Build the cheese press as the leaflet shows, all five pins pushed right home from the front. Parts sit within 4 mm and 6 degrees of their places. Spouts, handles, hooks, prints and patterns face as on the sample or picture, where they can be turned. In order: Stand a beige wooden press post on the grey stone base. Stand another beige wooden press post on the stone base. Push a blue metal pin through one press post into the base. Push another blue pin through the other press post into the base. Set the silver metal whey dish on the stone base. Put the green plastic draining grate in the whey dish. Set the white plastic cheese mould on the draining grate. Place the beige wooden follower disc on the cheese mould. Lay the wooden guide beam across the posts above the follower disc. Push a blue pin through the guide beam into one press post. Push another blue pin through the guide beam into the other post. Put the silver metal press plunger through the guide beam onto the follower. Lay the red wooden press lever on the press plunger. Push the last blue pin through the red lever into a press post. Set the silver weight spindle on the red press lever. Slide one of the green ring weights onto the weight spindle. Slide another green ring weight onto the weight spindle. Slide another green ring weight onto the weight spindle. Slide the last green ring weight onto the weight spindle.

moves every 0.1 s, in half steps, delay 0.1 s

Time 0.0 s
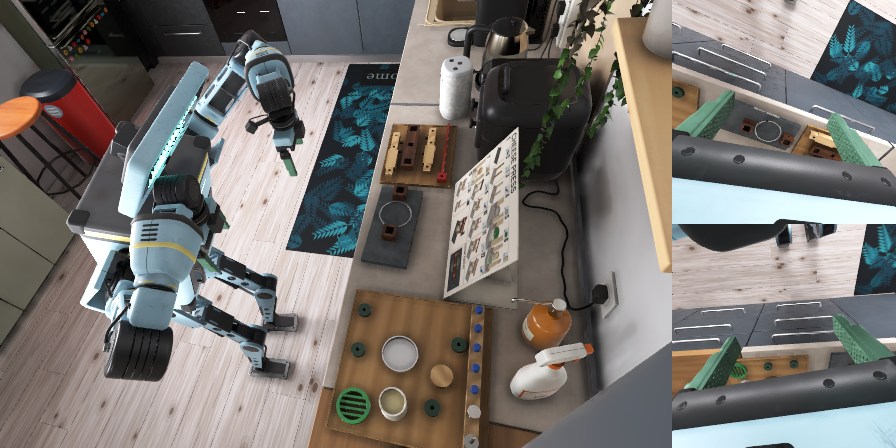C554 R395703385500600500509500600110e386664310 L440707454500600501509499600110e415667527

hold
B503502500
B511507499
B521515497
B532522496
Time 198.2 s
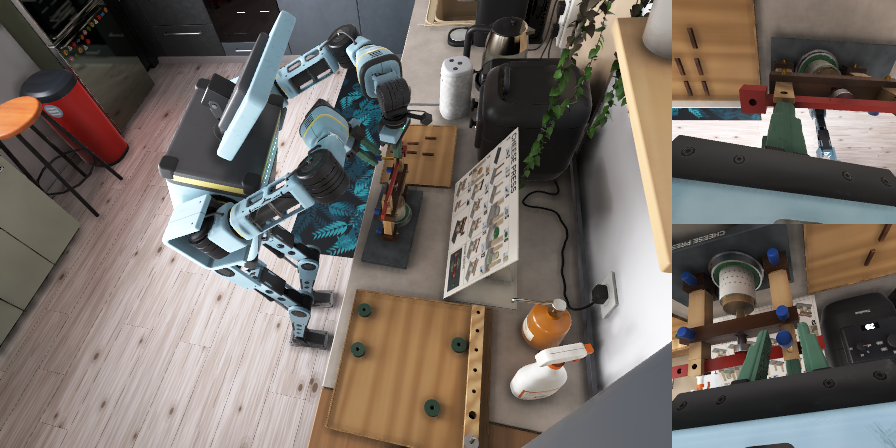C554 R494736473565573480529501596026e465677408 L510729466500600500454500411000e483681539

hold
hold
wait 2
R494502501
R487504504
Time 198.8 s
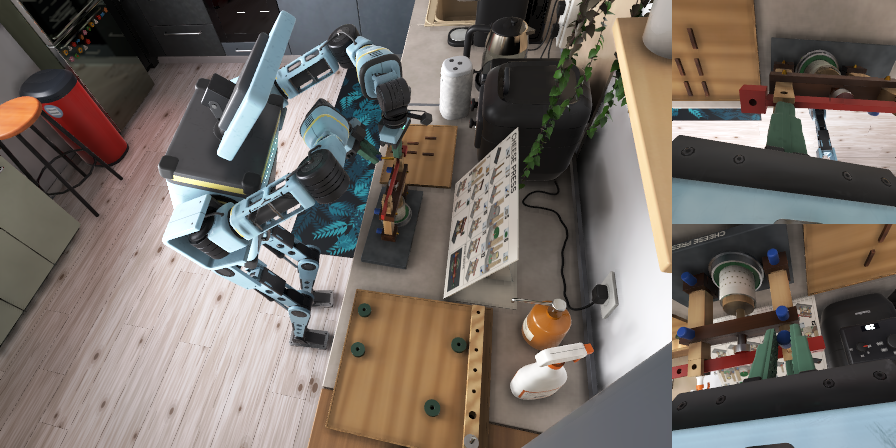C554 R494736473565573480529500596016e465677408 L510729466500600500454500411000e483681539

R487502504
hold
hold
hold
R483500495 L506502499
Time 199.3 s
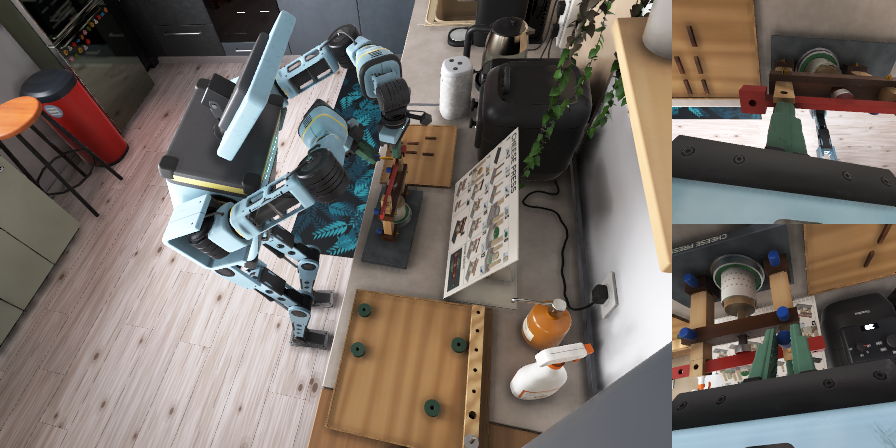C554 R493736473565573480529500596016e465677409 L509729466499600500454500411000e483681539

R471498483 L506488499500500498526
R462492458500500502500 L506476497498490498500
R460490432500502502500 L499470496498478498500
R456492408501506506500 L495480493500462500500
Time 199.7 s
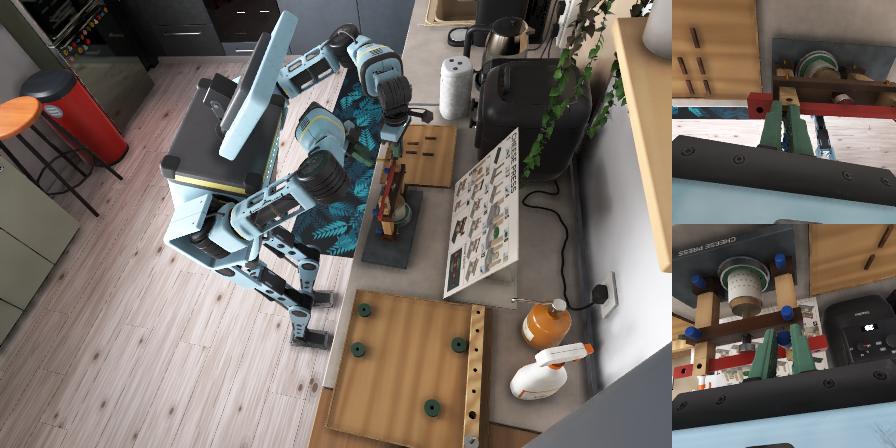C554 R489735469566573482526500596018e465675405 L511726466500600500457500410015e483680538

R463494399501506506500 L494492491502448500500e497482492
R469498398501504508500 L499500492500442500500e497484492
R471498399501502508500 L501500494500440500500e497486492
R471498397501502508500 L499498494500440502500
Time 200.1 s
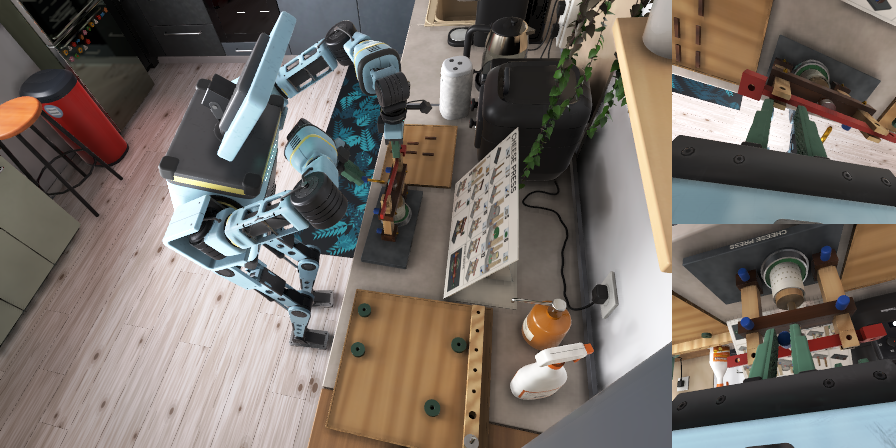C554 R481733449563576482529500596016e463673386 L510724464500600500490500400026e482677537

R472500395502502510500 L497500492500440502500
R478504394502502510500 L497502492500440500500e496488490
R486506395504502510500 L499500492500440500500e493482493
R499508397504502512500 L499500492500438500500e496486488
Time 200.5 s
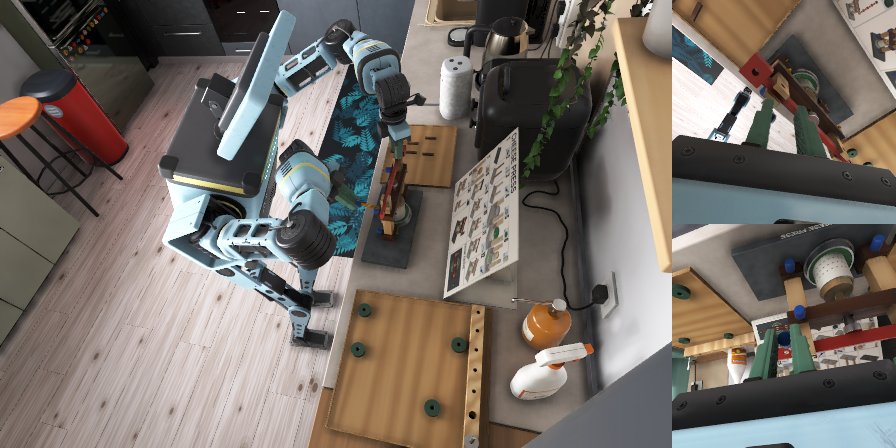C554 R476733427558580482529500596016e455674361 L509723463500600500535500406026e481674536

R511506399502502514500 L499498492500440500500e496486488
R511514397502502514500 L499498492500440502500e494486491
R509524395504500513500 L499502494500440502500e497492492
R512524401504500513500 L499500492500440500500
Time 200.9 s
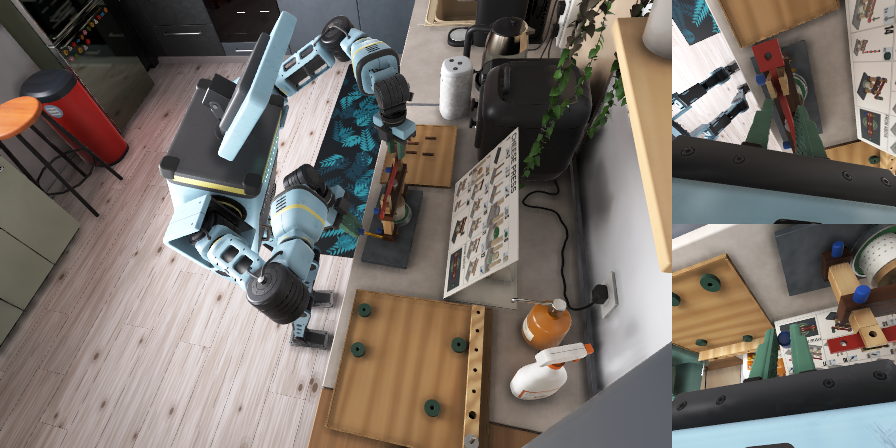C554 R477735404550585484531500595016e439682337 L509723461500600500573500431026e480671534

R517520410504502513500 L497498492500440500500e493484493
R515516433502500512500 L497502494500440502500e492484491
R511510458501500506500 L499500494500440500500
R507506481501500504500 L499502494500440500500
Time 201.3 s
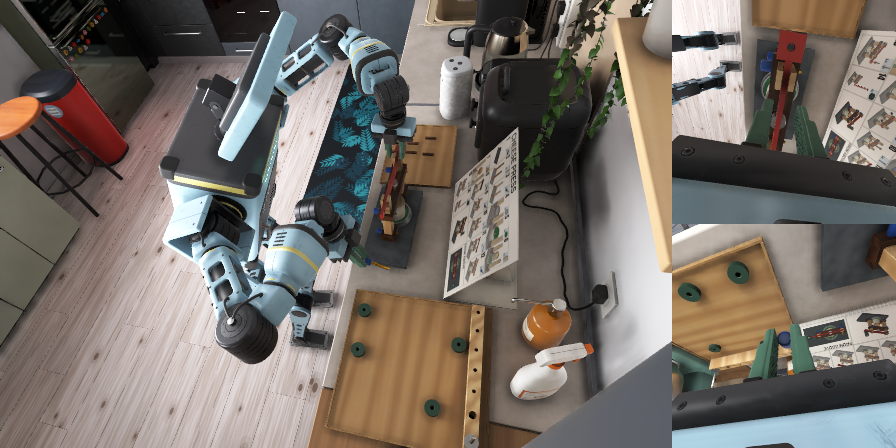C554 R480739386542590487530500595016e423691324 L509723459500600500595500469026e478668532

L499498492500440500500e494488491
R500500500 L499502494500440502500e492484489
L499500492500440500500
L499502492500440500500
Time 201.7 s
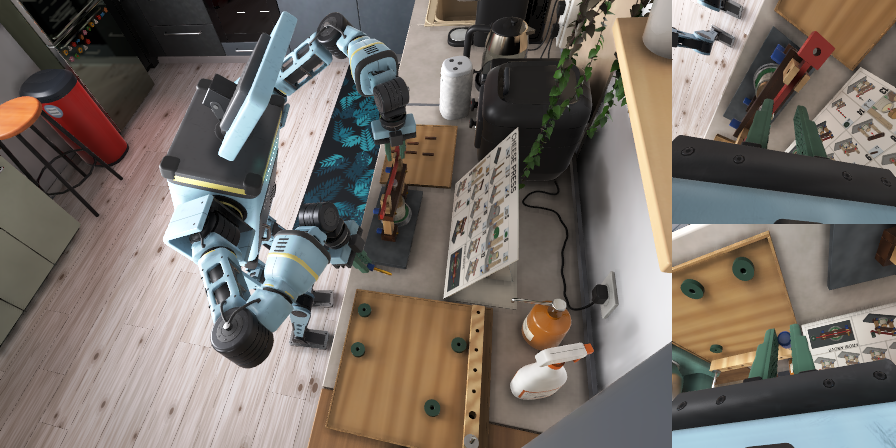C554 R481740383540591487530500595016e421692323 L508723458500600500599500514026e477666530

L497500492498440500500
L499500494500440500500e490484489
L499500494500440502500
L497502492500440502500
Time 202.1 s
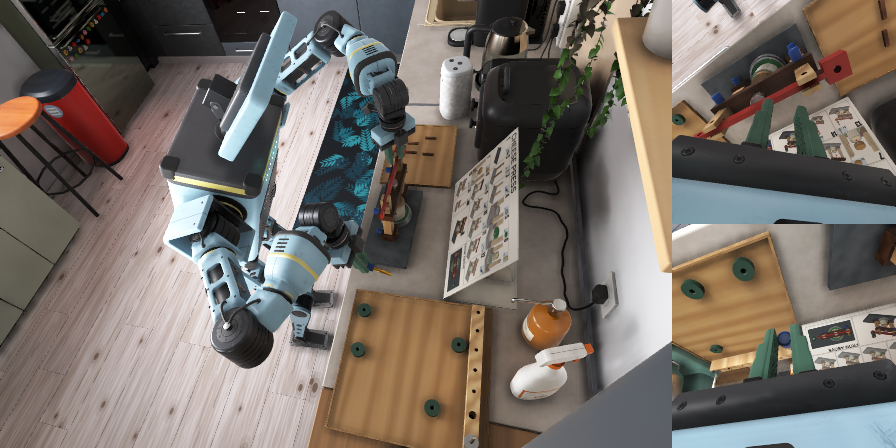C554 R481740383540591487530500595016e421692323 L508723457500600500583500556026e476663528

L497500492500440500500e490484489
L499502492500440500500e488482488
L499500492500440500500e489484486
L497502492500440502500e492488487
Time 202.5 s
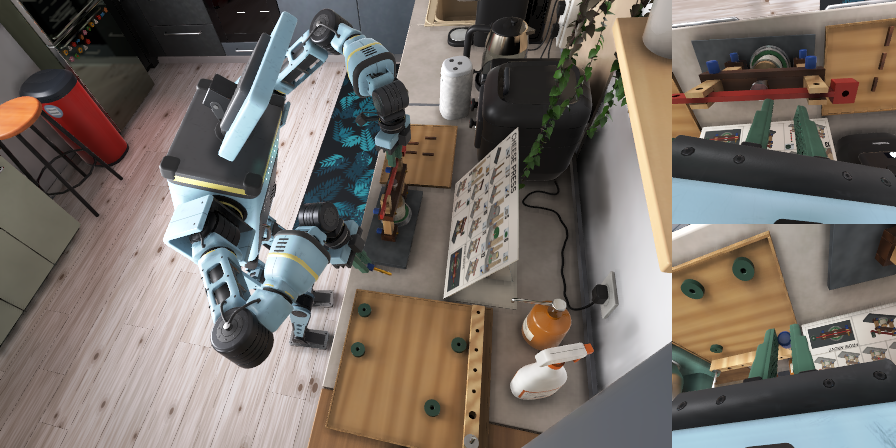C554 R481740383540591487530500595016e421692323 L508723455500600500550500587026e474660525

L499500492500440502500e501500492
L499500494500440502500e501502496
L499502494500440500500
L499500492500440500500e501502496
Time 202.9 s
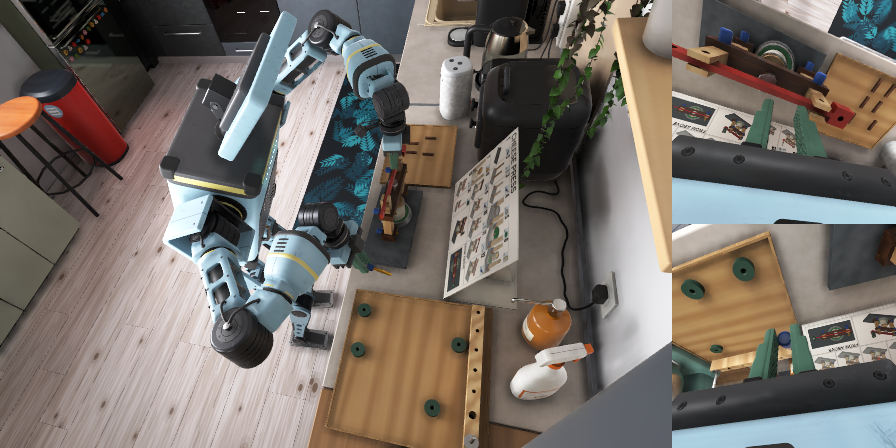C554 R481740383540591487530500595016e421692323 L507723453499600500507500600026e473659523

L496500490500440502500e503506495
L499500492500440502500e499500494
L499500494500440500500e502502498
L497500494500440500500
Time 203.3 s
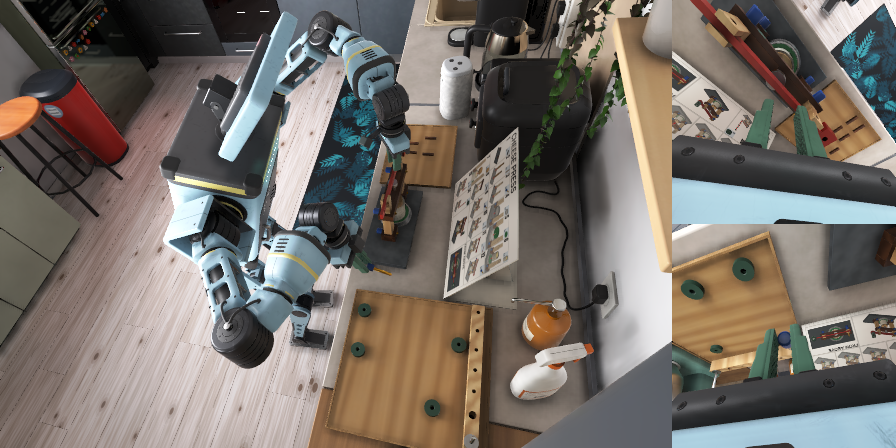C554 R481740383540591487530500595016e421692323 L507723452499600500468500595026e473659521

L497502494500440502500
L499500492500440502500e503504495
L499500492500440502500
L499502492500442500500
